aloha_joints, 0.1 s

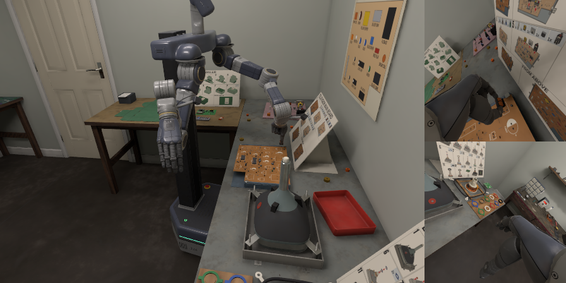R joints 96 37 -18 112 23 -109 -2, 201 -601 1009, 0 0 -100, 50 -86 0, 96, tips 15 -12 123, 21 106 124, 4 106 125, -13 107 122, -28 104 102. L joints -17 70 -91 44 66 -110 162, 467 -5 822, -1 1 -100, 17 -98 -1, 11, tips 15 -28 124, 15 -64 125, 7 -45 62, -10 -42 56, -22 -41 51. Torso joints 587. Base. Camera 600 -1223 1443, -35 82 -46, 93 37 -6
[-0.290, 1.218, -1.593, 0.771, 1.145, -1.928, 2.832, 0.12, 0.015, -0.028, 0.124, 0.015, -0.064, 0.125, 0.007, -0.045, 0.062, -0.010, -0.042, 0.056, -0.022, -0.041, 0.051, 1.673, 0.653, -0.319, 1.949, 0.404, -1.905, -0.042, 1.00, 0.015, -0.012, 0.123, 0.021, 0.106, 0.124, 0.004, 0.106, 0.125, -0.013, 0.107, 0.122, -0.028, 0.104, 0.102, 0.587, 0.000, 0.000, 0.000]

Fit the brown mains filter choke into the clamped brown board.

[-0.317, 1.199, -1.589, 0.735, 1.142, -1.916, 2.838, 0.00, 0.016, -0.041, 0.120, 0.017, -0.051, 0.121, 0.007, -0.045, 0.062, -0.011, -0.043, 0.056, -0.021, -0.041, 0.051, 1.673, 0.653, -0.319, 1.949, 0.404, -1.905, -0.042, 1.00, 0.015, -0.012, 0.123, 0.021, 0.106, 0.124, 0.004, 0.106, 0.125, -0.013, 0.107, 0.122, -0.028, 0.104, 0.102, 0.587, 0.000, 0.000, 0.000]
